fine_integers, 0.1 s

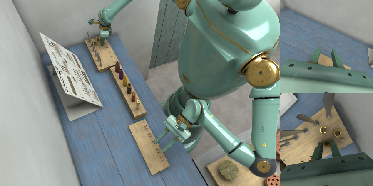R 404 -551 815, 19 -7 -98, -35 -94 -1, 26. L 438 246 965, 78 19 -60, 24 -97 1, 36. Base. Camera 688 425 1814, -28 -45 -85, -89 45 6
40442,-55082,81467,30470,-5458,3167,2604,43825,24629,96451,-26981,-3411,-13541,3588,0,0,0

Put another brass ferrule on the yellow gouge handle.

40355,-55094,81434,30473,-5461,3177,4,43822,24627,96455,-26979,-3412,-13542,3588,13,9,1
